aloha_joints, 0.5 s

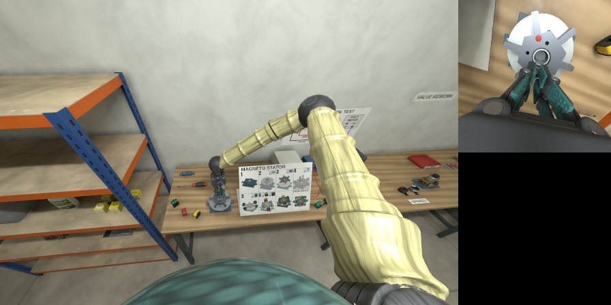R joints 100 24 46 104 90 49 -101, 676 -70 85, 0 0 -100, 6 100 0, 8. Torso joints 841. Base. Camera 133 -17 877, 73 -15 -66, -21 -98 0
[1.750, 0.427, 0.800, 1.816, 1.578, 0.861, -1.762, 0.07, 0.841, 0.000, 0.000, 0.000]

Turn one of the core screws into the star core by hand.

[1.760, 0.442, 0.784, 1.835, 1.570, 0.848, -0.849, 0.00, 0.841, 0.000, 0.000, 0.000]
